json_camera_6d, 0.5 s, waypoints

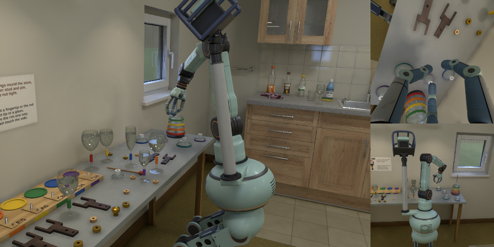R -71 -58 1782, -31 94 12, -88 -33 33, 37, tips 0 -8 147, 25 14 147, -37 21 147. Base. Camera 611, 4 -97 -24
{"arm": {"position": [-0.071, -0.058, 1.782], "rotation": [-0.353, 0.005, -0.936, -0.883, -0.331, 0.331], "gripper": 0.037, "thumb": [0.000, -0.008, 0.147], "index": [0.025, 0.014, 0.147], "middle": [-0.037, 0.021, 0.147]}, "base": [0.000, 0.000, 0.000]}

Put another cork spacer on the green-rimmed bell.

{"arm": {"position": [-0.087, -0.027, 1.596], "rotation": [0.164, 0.097, -0.982, -0.976, -0.132, -0.176], "gripper": 0.038, "thumb": [0.000, -0.008, 0.146], "index": [0.025, 0.014, 0.147], "middle": [-0.037, 0.022, 0.147]}, "base": [0.000, 0.000, 0.000]}
